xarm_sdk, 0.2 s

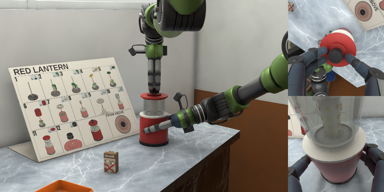R 568 -144 717, 90 19 -38, 21 -98 -1, 88, tips 0 -52 145, 12 53 147, -12 52 147. L 579 -145 853, -13 12 -98, 69 -70 -17, 37, tips 0 28 146, 12 -26 147, -12 -26 146. Base. Camera -336 787 1095, 70 -68 -21, -69 -72 0
right.set_servo_cartesian([568.3, -144.2, 717.0, -179.0, -67.4, 11.0])
right.set_gripper_position(592)
right.move_thumb(0.0, -52.4, 145.4)
right.move_index(11.5, 52.6, 146.6)
right.move_middle(-11.5, 52.5, 146.6)
left.set_servo_cartesian([579.2, -144.7, 852.6, -170.0, 0.3, 44.6])
left.set_gripper_position(247)
left.move_thumb(0.0, 27.6, 145.8)
left.move_index(11.5, -26.2, 146.5)
left.move_middle(-11.5, -26.1, 146.5)
base.move(0.0, 0.0, 0.0)

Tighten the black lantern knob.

right.set_servo_cartesian([568.0, -144.2, 715.9, -178.4, -67.3, 10.5])
right.set_gripper_position(491)
right.move_thumb(0.0, -18.6, 141.5)
right.move_index(11.5, 23.8, 145.1)
right.move_middle(-11.5, 23.7, 145.2)
left.set_servo_cartesian([578.9, -144.9, 852.6, -170.0, 0.3, 44.5])
left.set_gripper_position(207)
left.move_thumb(0.0, 22.6, 145.8)
left.move_index(11.5, -22.2, 146.5)
left.move_middle(-11.5, -22.1, 146.5)
base.move(0.1, -0.2, 0.0)
